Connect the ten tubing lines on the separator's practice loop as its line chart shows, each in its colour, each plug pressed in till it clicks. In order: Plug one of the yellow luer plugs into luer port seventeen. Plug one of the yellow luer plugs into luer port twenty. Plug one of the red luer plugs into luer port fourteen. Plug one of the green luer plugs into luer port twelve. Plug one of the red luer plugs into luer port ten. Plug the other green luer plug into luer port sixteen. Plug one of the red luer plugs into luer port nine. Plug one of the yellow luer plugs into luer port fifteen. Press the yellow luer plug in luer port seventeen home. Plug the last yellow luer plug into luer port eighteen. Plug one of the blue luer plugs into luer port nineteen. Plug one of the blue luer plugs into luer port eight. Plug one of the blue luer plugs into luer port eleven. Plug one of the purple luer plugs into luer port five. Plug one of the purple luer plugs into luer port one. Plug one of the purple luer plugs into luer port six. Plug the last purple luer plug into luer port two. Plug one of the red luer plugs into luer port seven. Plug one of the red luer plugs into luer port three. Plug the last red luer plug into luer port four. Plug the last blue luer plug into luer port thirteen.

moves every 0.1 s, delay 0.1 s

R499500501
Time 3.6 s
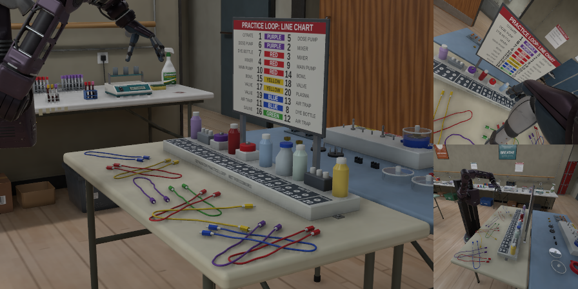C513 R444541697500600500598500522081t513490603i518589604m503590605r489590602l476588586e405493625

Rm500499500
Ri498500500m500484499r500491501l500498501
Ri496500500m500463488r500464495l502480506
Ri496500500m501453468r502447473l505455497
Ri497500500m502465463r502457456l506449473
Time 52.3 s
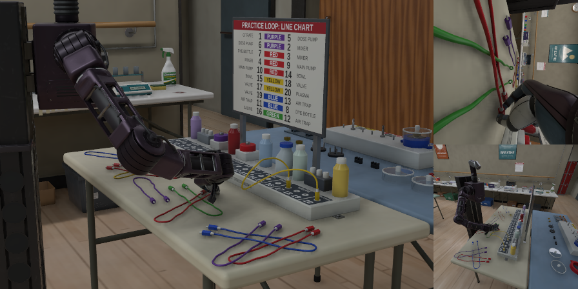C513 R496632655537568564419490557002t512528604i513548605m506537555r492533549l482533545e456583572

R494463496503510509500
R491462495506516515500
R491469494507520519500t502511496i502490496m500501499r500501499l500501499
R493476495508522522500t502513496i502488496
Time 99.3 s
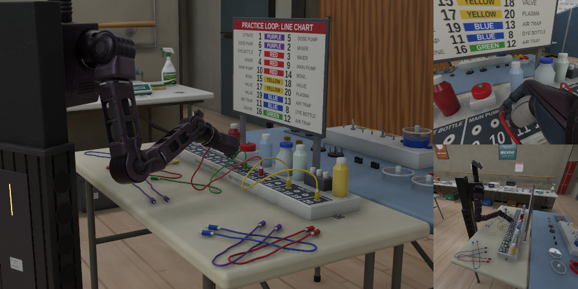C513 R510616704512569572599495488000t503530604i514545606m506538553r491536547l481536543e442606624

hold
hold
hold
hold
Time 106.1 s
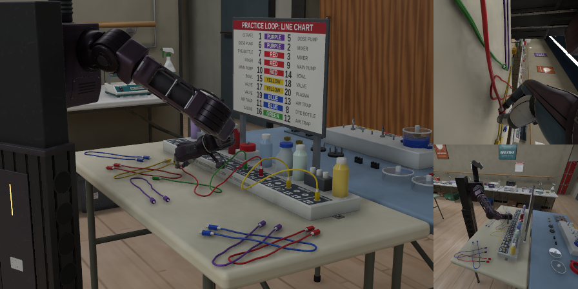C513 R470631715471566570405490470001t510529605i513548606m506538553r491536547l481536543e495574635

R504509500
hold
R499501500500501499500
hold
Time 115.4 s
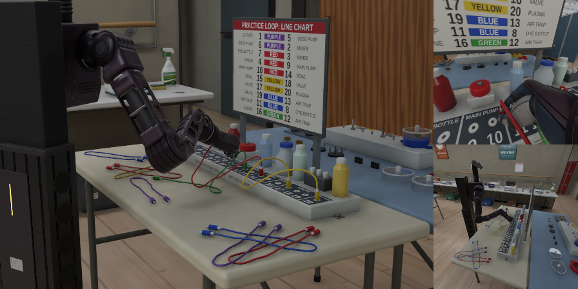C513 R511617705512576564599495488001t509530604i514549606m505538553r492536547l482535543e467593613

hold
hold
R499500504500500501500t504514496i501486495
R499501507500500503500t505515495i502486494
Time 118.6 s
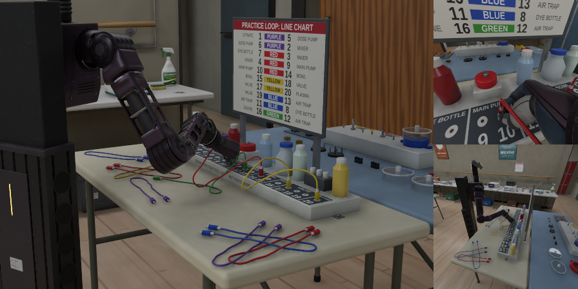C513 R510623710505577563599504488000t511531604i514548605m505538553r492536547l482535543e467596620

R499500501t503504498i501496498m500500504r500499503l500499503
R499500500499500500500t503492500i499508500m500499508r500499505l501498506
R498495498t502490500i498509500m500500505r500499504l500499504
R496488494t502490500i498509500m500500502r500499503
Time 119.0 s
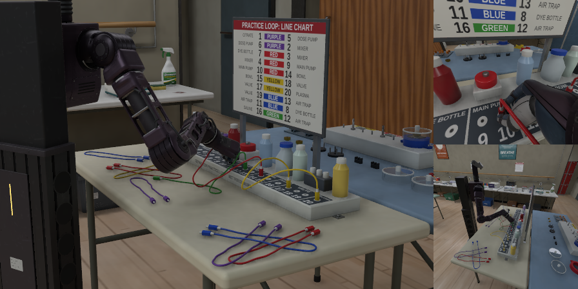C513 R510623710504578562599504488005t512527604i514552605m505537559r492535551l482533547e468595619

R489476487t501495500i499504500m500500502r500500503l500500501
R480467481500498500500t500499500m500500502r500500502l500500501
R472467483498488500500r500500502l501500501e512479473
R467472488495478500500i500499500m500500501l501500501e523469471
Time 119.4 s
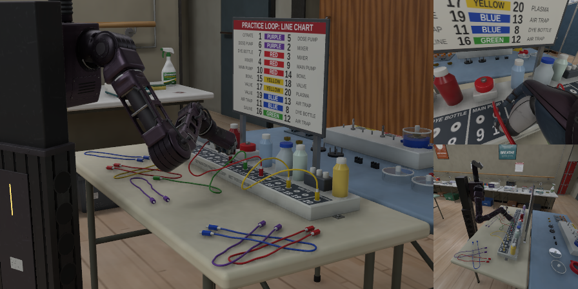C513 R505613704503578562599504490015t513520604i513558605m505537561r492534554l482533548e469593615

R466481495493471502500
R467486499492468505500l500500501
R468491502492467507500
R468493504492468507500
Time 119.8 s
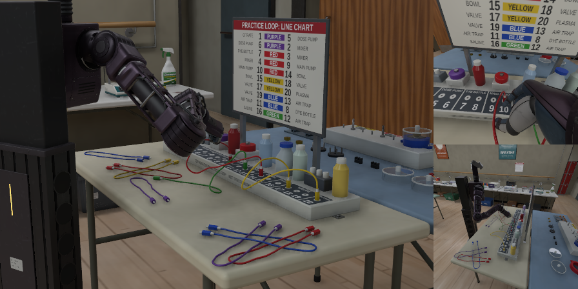C513 R491606701478583551596508527013t513521604i513558605m505537562r492534555l482533550e478580606

R467494505492468507500
R467495506492467506500
R467496506494466503500
R468496506495466501500
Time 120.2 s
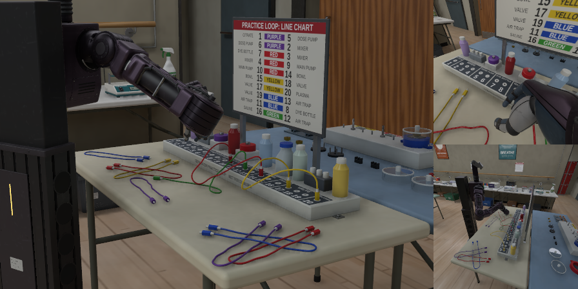C513 R478604702454585527575520563014t513521604i513558605m505537562r492534555l482533550e489568607

R469496505497467498500
R470497505498467496500
R471497504500467495500
R472497504501466495500
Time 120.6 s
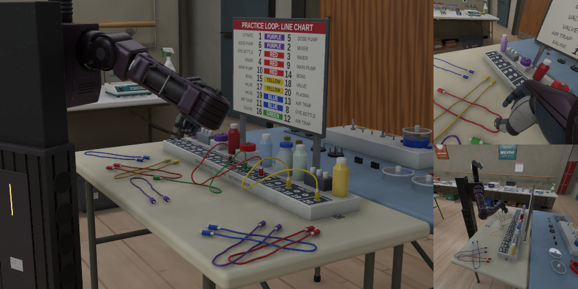C513 R466603703451587502541521589014t513521604i513558605m505537562r492534555l482533550e494566615

R474497503502467494500
R475498503503467493500
R476498503504468493500e505501522
R478499502504468494500e506498522
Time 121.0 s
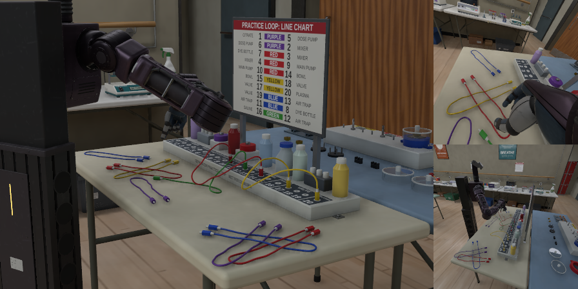C513 R456602703463591484499516599014t513521604i513558605m505537562r492534555l482533550e495570624

R480499501505468494500e507494522
R481499501505468494500e508493522
R482498500506468494500e508490523
R482499500506468494500e507490523
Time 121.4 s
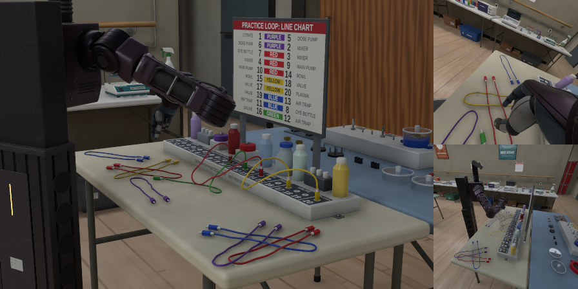C513 R449602704479595478458512590014t513521604i513558605m505537562r492534555l482533550e498568633

R484500499506468494500e506490523
R485500499506468494500e505490524
R487500499506468494500e505489524
R488500499506468495500e504488524
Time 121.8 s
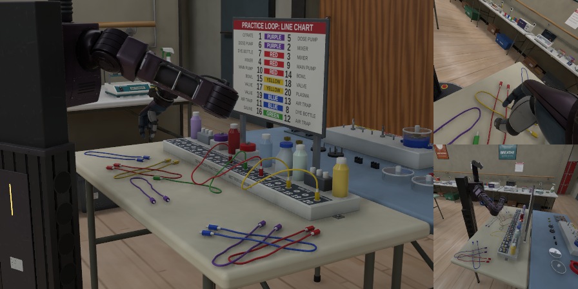C513 R444602703497598481424510564014t513521604i513558605m505537562r492534555l482533550e500564642

R489501498506468495500e505484524
R490501497505468496500e504484524
R492502497504467496500e503482525
R493502497504467497500e501481526
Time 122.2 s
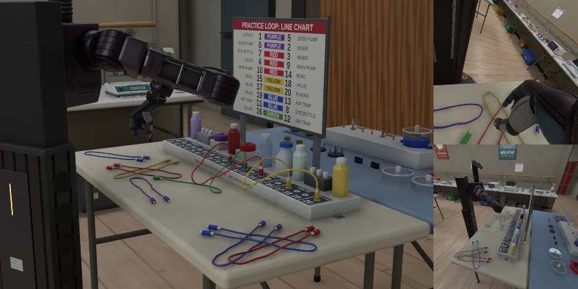C513 R440602702510599490404512526014t513521604i513558605m505537562r492534555l482533550e502559652

R495503498503467497500e501481525
R497503497502468498500e499479526
R499504497501467498500e499476526
R501505496501467499500e497478524
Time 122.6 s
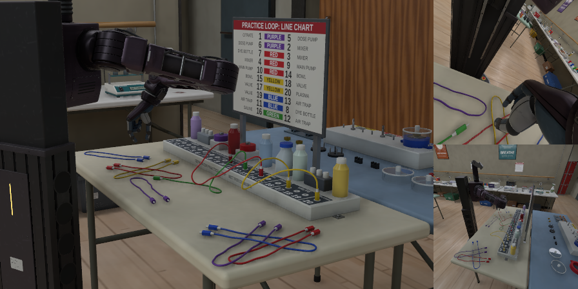C513 R439604702516599500403515482014t513521604i513558605m505537562r492534555l482533550e502551663

R503506496500467500500e496479523
R506507495499467500500e495479522
R510508495497468501500e494477522
R513509495496468503500e493476521
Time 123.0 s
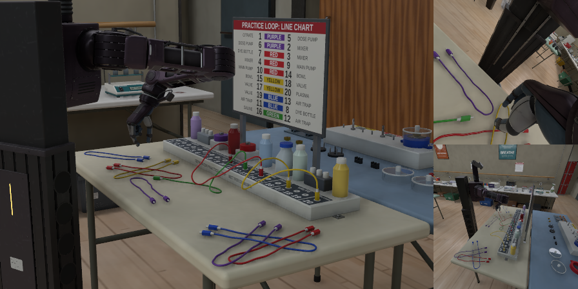C513 R441606700514599507420516442014t513521604i513558605m505537562r492534555l482533550e501542672

R516511495494470505500e492482519
R518514495493471506500e491488518
R518518495491474508500e490495518
R516521495490476510500e489501518
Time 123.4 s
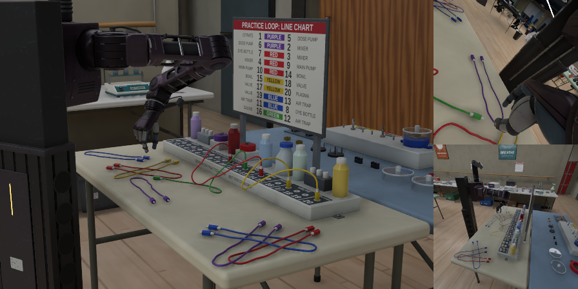C513 R448611698504600503450504414014t513521604i513558605m505537562r492534555l482533550e498535679

R513524496492482509500e490509515
R509524497495488507500
R504519498
R501510499499498501500
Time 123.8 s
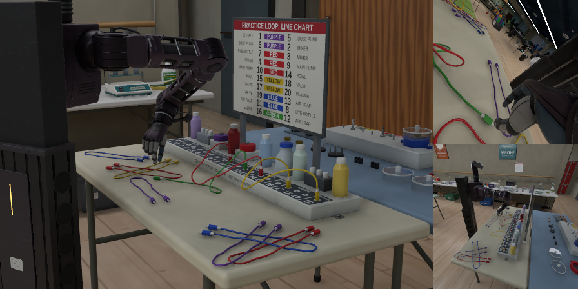C513 R452621696493599492470491405014t513521604i513558605m505537562r492534555l482533550e494538685

R499504500
hold
hold
hold
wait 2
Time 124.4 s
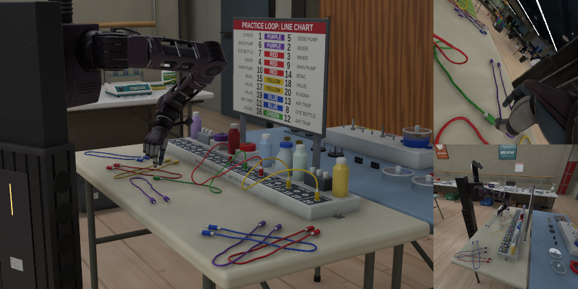C513 R453623696493599492471490405014t513521604i513558605m505537562r492534555l482533550e494540685

hold
R498499499
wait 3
R499504500
R499509499500501500500
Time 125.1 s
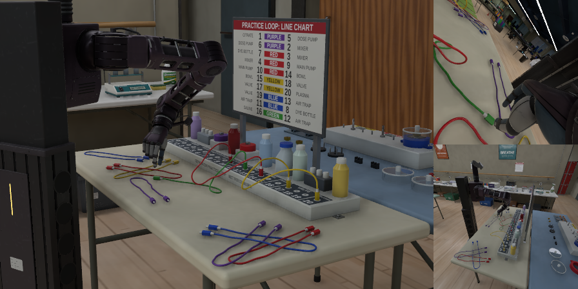C513 R452622696493599492471490405014t513521604i513558605m505537562r492534555l482533550e494540685

R498514499
R498517499500501500500
R498519499500501500500
R499518500
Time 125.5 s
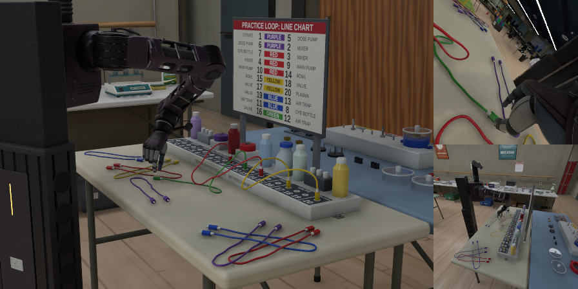C513 R452627696493599492470490405014t513521604i513558605m505537562r492534555l482533550e493544686

R499513500
R499507500
hold
R499501500
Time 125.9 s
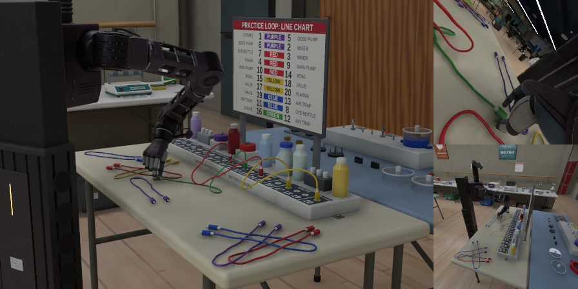C513 R452633696493599492469490405014t513521604i513558605m505537562r492534555l482533550e492548686

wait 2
Rt500503501i500495500
hold
Rt500504500i500495500
R499501499499500500500t500506500i500495500
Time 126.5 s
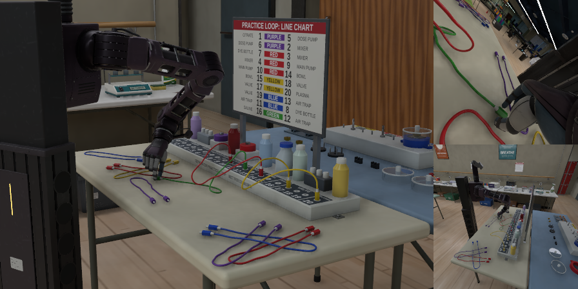C513 R452633696493599492469490405011t513522605i513554605m505537562r492534555l482533550e492548686

Rt500506500i501495500
Rt500505500i501494500
Rt500506500i501494500
Rt500506498i500495498
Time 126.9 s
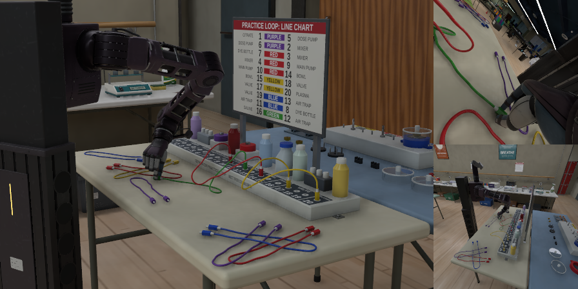C513 R452633696493599492469490405004t513527605i514549606m505537562r492534555l482533550e492548686

Rt501513495i502488495m500500498r500500498l500500499
Rt502520492i503481491m500500497l500500498
Rt503522491i504480490r500500497l501500498
Ri503479490m500500497l501500498
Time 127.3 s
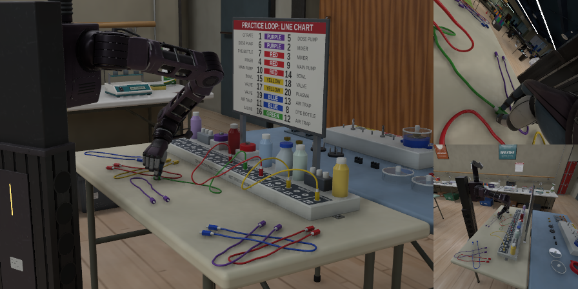C513 R452633696493599491469490405001t512529604i515548606m505537560r492534554l482533549e491548686

Rr500500498l501500498
Ri503480491m500500497r500500498l500500498
Rr500500498l500500498
R499500500500501500500
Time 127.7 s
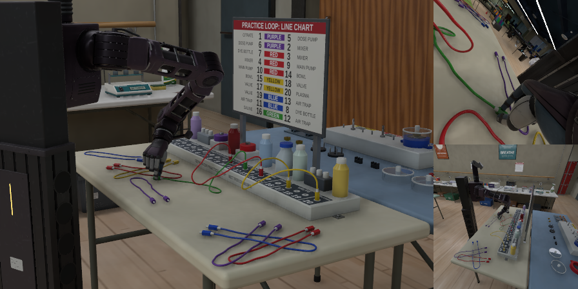C513 R452633696493599491469489405000t512529604i514548605m505537557r492534551l483533546e491548686

R499499499502506499500t504520492i503479490m500500498r500500498l500500498e503496497
R499498499503512498500
R499497498503521499500
R499497498501530500500t505520492m500501498r499501499l500501499
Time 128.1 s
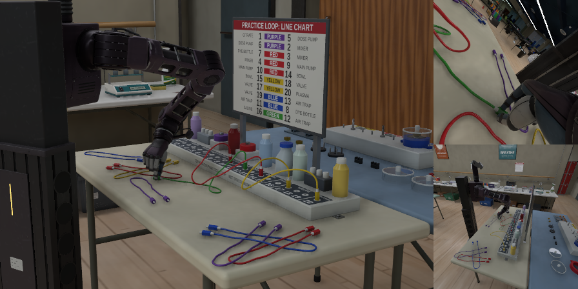C513 R452633696493600494462492408000t512530604i513548605m505537555r492534549l482533544e493547685

R499497498500535500500
R499497499500536500500e516505465
R498498499500535500500
R498499499500535500500r500501499l500501499
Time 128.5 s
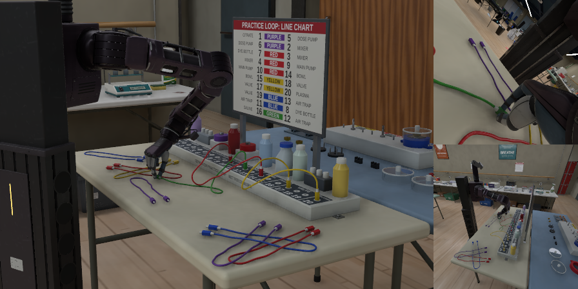C513 R452632695492600498426493433001t513529604i513548605m505538553r491535548l482534543e499547673

R498500500500535500500
R498501500501535500500
R498502500501535500500e508497470
R498503499500533500500
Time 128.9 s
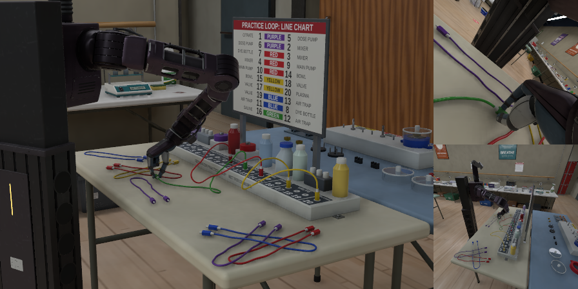C513 R451632695492600502404493475001t513529604i513548605m505538553r491536547l482535542e504548660

R498502500500526500500
R498501500500518500500
R499500500501509500500
hold
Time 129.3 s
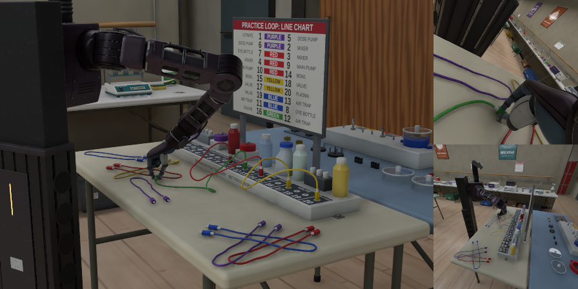C513 R451633695494600504401493511001t513529604i513548605m505538553r491536547l482535542e505547653

hold
R499500500
hold
R499500499502500500500t503515495i503484493
R499500499507501499500t503511496i502488495e501502487
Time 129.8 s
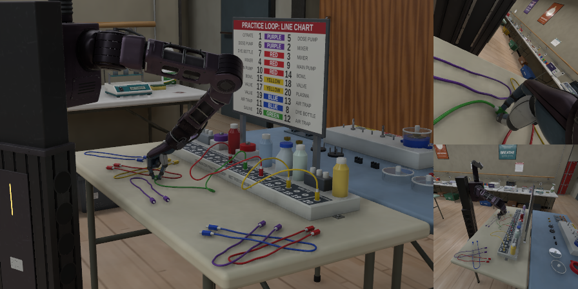C513 R451633695494600505401493514001t513529604i513548605m505538553r491536547l482535542e505547651

R499500498515501498500t503509498i502490497
R498501496523502496500t502507498i501492497
R498501495528502496500t502506499i501494498m500499501r500500501l500500501
R497501495528502497500t502505499i501495498m500499502l501499502
